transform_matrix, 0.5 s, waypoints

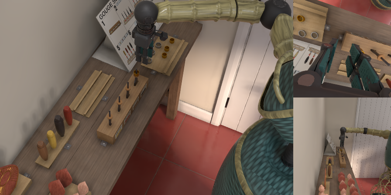R 763 -171 178, 0 0 -100, -38 93 0, 30. Base. Camera -61 630 1497, 41 -41 -81, -68 -74 3
matrix: -0.926 -0.377 0.000 0.763 -0.377 0.926 0.003 -0.171 -0.001 0.003 -1.000 0.178; gripper: 0.030
base: 0.000 0.000 0.000

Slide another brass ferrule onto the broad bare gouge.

matrix: -0.926 -0.377 0.000 0.806 -0.377 0.926 0.002 -0.334 0.000 0.002 -1.000 0.071
